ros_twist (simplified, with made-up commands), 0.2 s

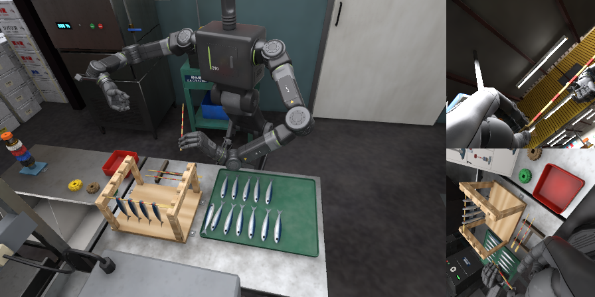R 450 -254 309, -4 100 5, 38 6 -92, 16, tips 15 25 124, 15 69 125, 7 43 74, -10 40 66, -22 39 59. L 461 23 201, 45 -89 -9, 0 10 -99, 0, tips 16 -40 124, 21 -55 125, 4 -51 125, -12 -47 121, -28 -49 109. Base. Camera 1031 589 876, -61 -40 -68, -49 87 -7

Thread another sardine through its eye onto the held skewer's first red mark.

right_twist: {linear: {x: 0.000, y: 0.000, z: 0.000}, angular: {x: 0.00, y: 0.00, z: 0.00}}
right_gripper: {position: 0.016}
right_thumb: {thumb_x: 0.000, thumb_y: 0.000, thumb_z: 0.000}
right_index: {index_x: 0.000, index_y: 0.000, index_z: 0.000}
right_middle: {middle_x: 0.000, middle_y: 0.000, middle_z: 0.000}
right_ring: {ring_x: 0.000, ring_y: 0.000, ring_z: 0.000}
right_little: {little_x: 0.000, little_y: 0.000, little_z: 0.000}
left_twist: {linear: {x: 0.005, y: 0.000, z: 0.126}, angular: {x: 0.01, y: -0.22, z: -0.96}}
left_gripper: {position: 0.000}
left_thumb: {thumb_x: 0.000, thumb_y: 0.000, thumb_z: 0.000}
left_index: {index_x: 0.000, index_y: 0.000, index_z: 0.000}
left_middle: {middle_x: 0.000, middle_y: 0.000, middle_z: 0.000}
left_ring: {ring_x: 0.000, ring_y: 0.000, ring_z: 0.000}
left_little: {little_x: 0.000, little_y: 0.000, little_z: 0.000}
cmd_vel: {linear: {x: 0.000, y: 0.000}, angular: {z: 0.00}}
